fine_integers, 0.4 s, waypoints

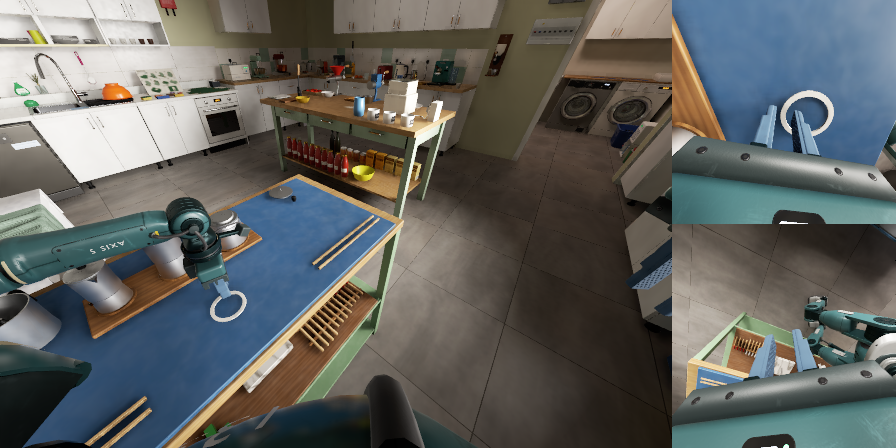R 331 -318 1092, -1 0 -100, -99 -11 1, 25. L 382 341 858, -1 0 -100, -74 -67 1, 23. Base. Head 11 39. Camera 114 16 1311, 77 15 -62, 19 -98 0
33063,-31751,109170,23374,-20916,-203,2467,38211,34054,85760,28651,-12800,-109,2261,0,0,0,1878,6725

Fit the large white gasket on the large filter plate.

33066,-31750,109168,23413,-20972,-140,2467,38211,34054,84360,28659,-12800,-101,2261,1,0,-1,1878,6725
